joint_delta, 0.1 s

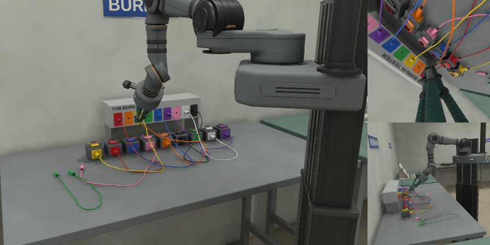R joints -14 59 70 111 22 -55 105, 563 -353 163, 43 -57 -69, -42 55 -72, 9. Torso joints 939. Base. Camera 113 973 526, 19 -95 -26, -98 -20 0

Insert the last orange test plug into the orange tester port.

R548445529409487571466491
